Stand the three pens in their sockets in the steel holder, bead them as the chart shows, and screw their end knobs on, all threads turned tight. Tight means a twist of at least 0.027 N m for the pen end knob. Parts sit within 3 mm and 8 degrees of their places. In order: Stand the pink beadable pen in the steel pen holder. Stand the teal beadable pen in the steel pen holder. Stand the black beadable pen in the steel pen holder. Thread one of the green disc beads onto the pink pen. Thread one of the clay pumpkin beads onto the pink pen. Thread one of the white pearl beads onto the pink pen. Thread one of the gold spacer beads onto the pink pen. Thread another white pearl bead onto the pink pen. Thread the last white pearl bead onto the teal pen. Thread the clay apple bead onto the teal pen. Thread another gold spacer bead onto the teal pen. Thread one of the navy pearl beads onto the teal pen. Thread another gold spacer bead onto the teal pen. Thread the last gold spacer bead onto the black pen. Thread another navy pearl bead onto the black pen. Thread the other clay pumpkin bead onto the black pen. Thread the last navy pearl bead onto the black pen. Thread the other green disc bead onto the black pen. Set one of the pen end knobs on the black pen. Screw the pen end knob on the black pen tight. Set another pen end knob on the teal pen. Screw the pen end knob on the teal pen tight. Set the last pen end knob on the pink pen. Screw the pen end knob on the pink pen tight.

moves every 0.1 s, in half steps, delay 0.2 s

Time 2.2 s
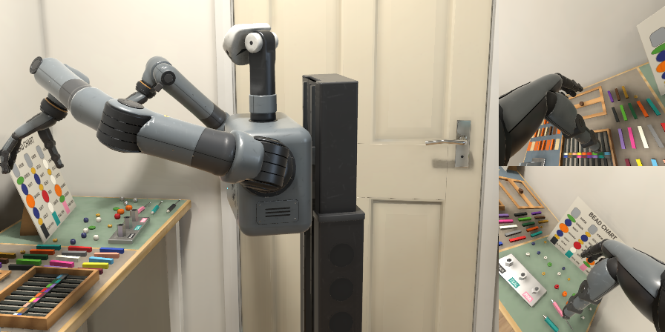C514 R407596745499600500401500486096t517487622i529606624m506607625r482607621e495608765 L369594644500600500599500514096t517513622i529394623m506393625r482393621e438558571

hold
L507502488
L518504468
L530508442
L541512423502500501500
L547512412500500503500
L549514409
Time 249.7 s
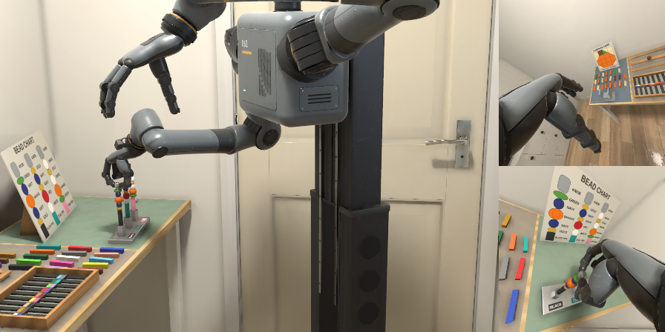C514 R407624700493600503434493575003t516532607i525558609m506545564r487542557e508590724 L452545540494600500593506537096t517513622i529394623m506393625r482393621e565496526

R501500498501530498500t500501500i500499500 L499500502
R502500501501508498500t500499500i500501500
Rt500498500i500502500 L500498503
Rt500498499i500502499
Rt500497500i500503500
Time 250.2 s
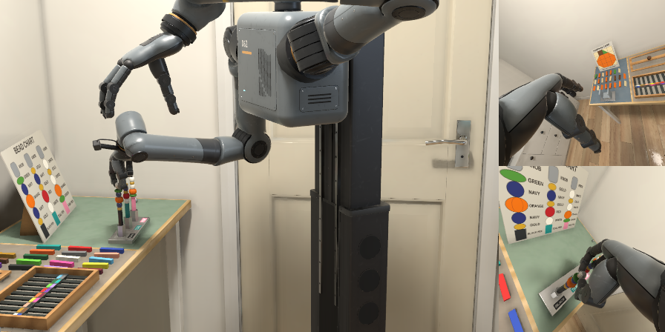C514 R407624699495600505466493594005t516531608i525559609m506545564r487542557e500597708 L452545540494600500593506537096t517513622i529394623m506393625r482393621e564496526

R498500499t500496500i500504500
Rt500498500i500504500m500499504r500499503
Rt501499500m500500506r500499505
Rm500500506r500499505
R500500500500488500500i500501500m500500506r500499506 L503500500
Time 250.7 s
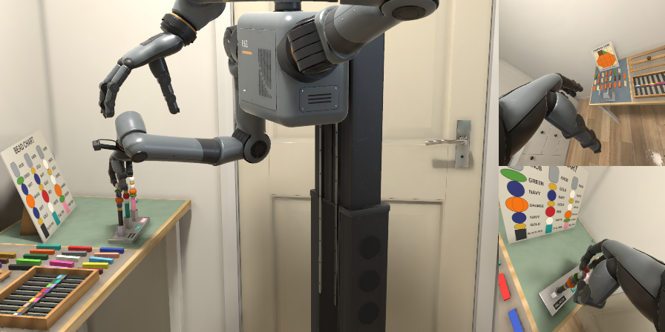C514 R407624699495600505465493594010t516527607i525564609m506544566r487542558e500597708 L452545540494600500593506537096t517513622i529394623m506393625r482393621e564496526

R497500500500458500500m500500505r500499505e523484551
R496500502502428501500
R498500503500404500500m500500502r500500502
R496498505500390500500e550426624 L500498503
R494498501500386500500
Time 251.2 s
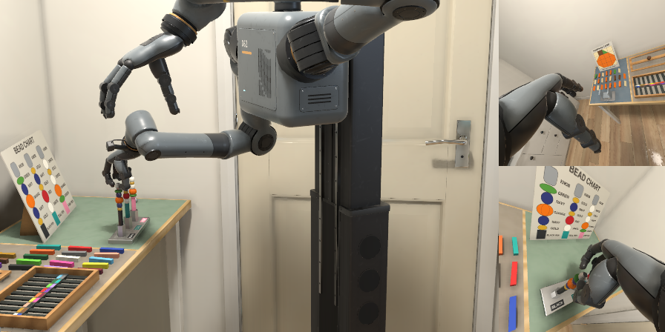C514 R406624699494600504432493573011t517527607i526565609m506544574r487540566e504593718 L452545540494600500593506537096t517513622i529394623m506393625r482393621e565496526

R495498496499388502500m500500501e508390621
R497498495499394502500t500501500
R498498496497400500500
R497498498497416500500e437376573
R497498498497432500500e435398546
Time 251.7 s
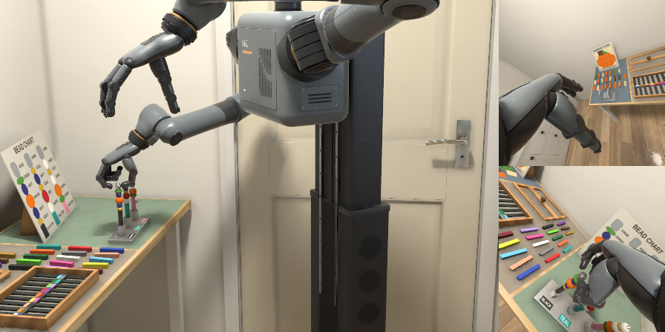C514 R405624699493600499401493487011t517527607i526565609m506544575r487540567e509567750 L452545540494600500593506537096t517513622i529394623m506393625r482393621e564496526

R498500499498440499500e431406529 L501500498
R500498497498442499500e418402516
R500498497500446500500e415404504
R498498499500452500500e440448495
R499498502500454500500 L499502502
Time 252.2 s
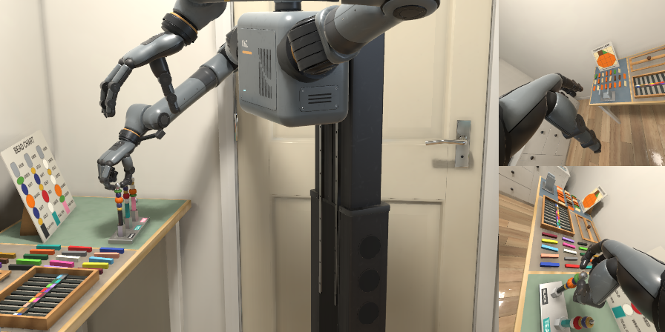C514 R405624698497600495434494425010t517528607i526565609m506544575r487540567e490538763 L453545540494600500593506537096t517513622i529394623m506393625r482393621e565496526

R501496498498454499500e478518493 L499500502
R502496497498446499500
R501498496498418499500
R502500494498394499500 L500500500
R501498493500386497500 L500500497
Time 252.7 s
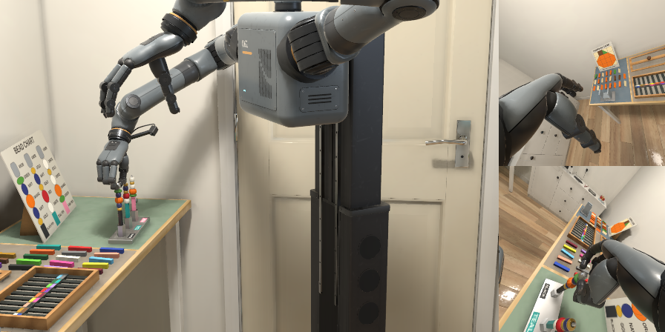C514 R406624698499600494478494403010t517528607i526565609m506544575r487540567e480536761 L452545540494600500593506537096t517513622i529394623m506393625r482393621e564497526

R501498496501384498500 L500502497
R502498497503386500500e420532444
R504500498503392500500
R504498501503406500500
R503498502503428500500
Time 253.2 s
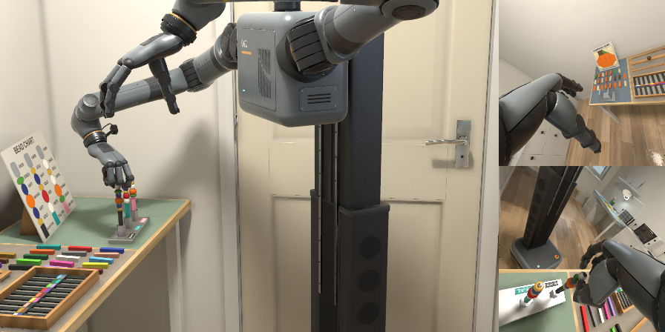C514 R407624697505600497575494434010t517528607i526565609m506544575r487540567e461551749 L452545540494600500593506537096t517513622i529394623m506393625r482393621e565496526

R500500503503462500500 L500498503
hold
R500500503
hold
L500500500
